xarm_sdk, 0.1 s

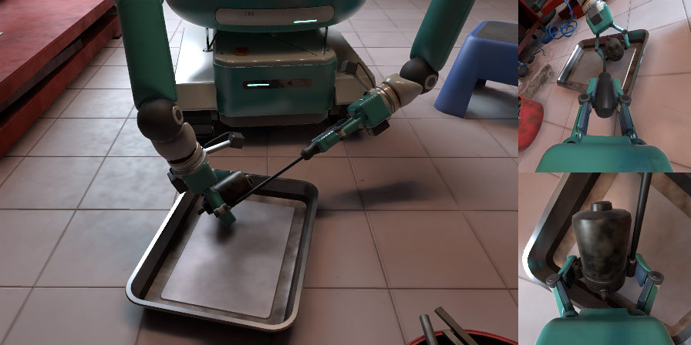R 549 -145 30, -13 37 -92, 94 33 0, 85. L 514 59 145, 31 -85 -42, -87 -8 -49, 22. Camera 1184 -122 566, -81 7 -58, 9 100 0
right.set_servo_cartesian([549.3, -145.0, 30.4, 179.9, -23.0, 109.5])
right.set_gripper_position(753)
left.set_servo_cartesian([513.6, 58.5, 144.7, -131.0, -49.8, -126.3])
left.set_gripper_position(198)

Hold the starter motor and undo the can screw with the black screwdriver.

right.set_servo_cartesian([548.7, -143.7, 32.7, 179.8, -23.3, 109.9])
right.set_gripper_position(668)
left.set_servo_cartesian([513.6, 57.5, 144.2, -169.4, -64.5, -81.7])
left.set_gripper_position(4)
